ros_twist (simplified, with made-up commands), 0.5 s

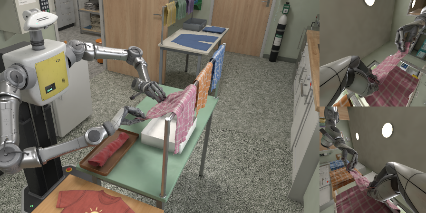R 709 -101 1156, 75 59 -30, -13 58 81, 0, tips 18 46 134, 25 55 136, 5 53 136, -12 52 131. L 714 108 1149, 88 -34 -34, -17 45 -88, 0, tips 17 -43 134, 26 -53 135, 7 -55 137, -12 -51 131. Base. Camera 1170 -1041 1847, -32 80 -51, 92 39 4

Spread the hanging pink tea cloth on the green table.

right_twist: {linear: {x: -0.052, y: 0.008, z: 0.069}, angular: {x: 0.21, y: 0.48, z: -0.02}}
right_gripper: {position: 0.000}
right_thumb: {thumb_x: 0.000, thumb_y: 0.000, thumb_z: 0.000}
right_index: {index_x: 0.000, index_y: 0.000, index_z: 0.000}
right_middle: {middle_x: 0.000, middle_y: 0.000, middle_z: 0.000}
right_ring: {ring_x: 0.000, ring_y: 0.000, ring_z: 0.000}
left_twist: {linear: {x: -0.053, y: -0.007, z: 0.072}, angular: {x: -0.37, y: 0.41, z: -0.07}}
left_gripper: {position: 0.000}
left_thumb: {thumb_x: 0.000, thumb_y: 0.000, thumb_z: 0.000}
left_index: {index_x: 0.000, index_y: 0.000, index_z: 0.000}
left_middle: {middle_x: 0.000, middle_y: 0.000, middle_z: 0.000}
left_ring: {ring_x: 0.000, ring_y: 0.000, ring_z: 0.000}
cmd_vel: {linear: {x: 0.000, y: 0.000}, angular: {z: 0.000}}
